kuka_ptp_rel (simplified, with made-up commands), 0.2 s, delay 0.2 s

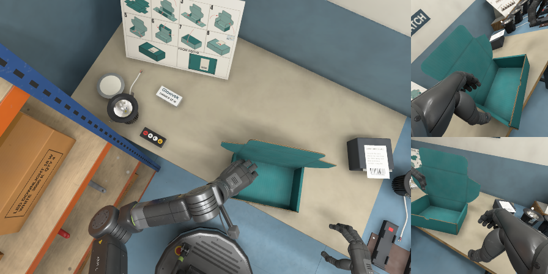R joints 100 68 -127 121 20 -19 102, 441 -191 898, 9 49 -87, 98 13 17, 70, tips 15 4 124, 21 89 125, 4 89 125, -13 90 121, -27 90 109. L joints 32 34 -33 120 34 -77 21, 472 128 911, 14 -7 -99, -89 43 -16, 70, tips 15 -5 124, 21 -89 125, 4 -89 125, -13 -90 122, -27 -90 109. Torso joints 299. Base. Camera 367 205 1762, 20 10 -97, 48 -88 1

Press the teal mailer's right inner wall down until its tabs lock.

R: GRIP(70.1)
L: PTP_REL {A1 -0.12, A2 -0.02, A3 0.19, A4 0.14, A5 -0.15, A6 -0.06, A7 0.33}
L: GRIP(74.6)
